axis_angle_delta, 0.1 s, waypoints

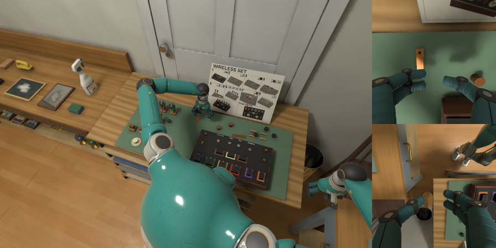R 395 -307 214, 1 0 -100, -48 88 0, 36, tips 0 -27 146, 12 26 147, -12 26 147. L 439 388 61, -1 0 -100, 38 -93 0, 28, tips 0 24 130, 12 -21 131, -12 -21 131. Base. Camera -109 -166 1118, 34 46 -82, 72 -68 -8

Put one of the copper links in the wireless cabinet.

right position: 0.0 0.0 0.1; rotation: 0.84 0.55 0.01 0.7; gripper: 3.5; thumb: 0.0 0.0 0.0; index: 0.0 0.0 0.0; middle: 0.0 0.0 0.0
left position: -0.4 1.8 -0.5; rotation: -0.14 -0.01 -0.99 1.7; gripper: 2.5; thumb: 0.0 -0.3 -0.2; index: 0.0 0.3 -0.1; middle: 0.0 0.3 -0.1
base: 0.0 0.0 0.0
